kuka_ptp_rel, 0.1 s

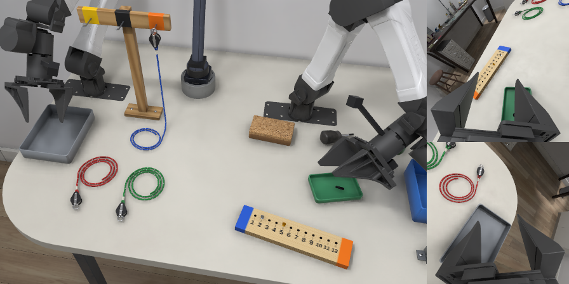R joints -17 -48 150 40 78 116, 306 -299 121, 64 1 -77, 60 -64 49, 75. L joints -47 13 123 59 29 34, 331 354 109, 56 -69 -47, -78 -25 -57, 75. Camera 895 204 767, -66 -12 -74, -17 99 0

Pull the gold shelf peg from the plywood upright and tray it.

L: PTP_REL {A1 3.96, A2 0.48, A3 -2.52, A4 -1.26, A5 2.90, A6 4.51}
